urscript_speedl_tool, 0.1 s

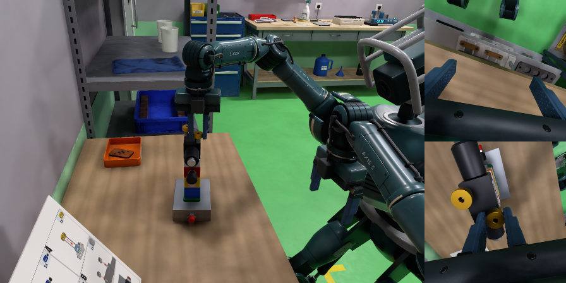R -25 387 755, 1 100 0, 100 -1 -2, 25. L 285 459 575, 0 100 0, 30 0 -95, 110. Base. Camera 646, 2 48 88, 100 -3 0

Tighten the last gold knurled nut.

speedl(in_tool([-0.004, -0.001, 0.001, -0.01, -0.01, 0.03]), a=5) # right
rq_move(163) # right
speedl(in_tool([0.000, 0.000, 0.000, 0.00, 0.00, 0.00]), a=5) # left
rq_move(0) # left
set_base([0.000, 0.000, 0.00])
